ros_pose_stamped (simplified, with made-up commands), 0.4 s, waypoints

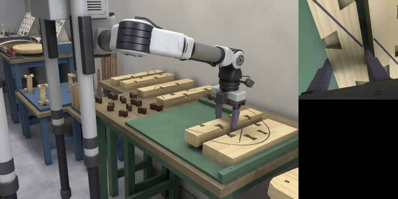R 523 -391 67, 0 0 -100, 0 -100 0, 58. Base. Camera -272 -1023 485, 56 76 -33, 81 -59 0
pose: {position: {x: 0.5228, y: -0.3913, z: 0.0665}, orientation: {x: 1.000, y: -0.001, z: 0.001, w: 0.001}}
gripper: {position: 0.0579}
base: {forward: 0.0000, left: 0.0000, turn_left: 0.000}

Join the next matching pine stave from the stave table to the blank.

pose: {position: {x: 0.5299, y: -0.3927, z: 0.0487}, orientation: {x: 1.000, y: 0.000, z: 0.001, w: 0.001}}
gripper: {position: 0.0478}
base: {forward: -0.0001, left: 0.0001, turn_left: 0.000}
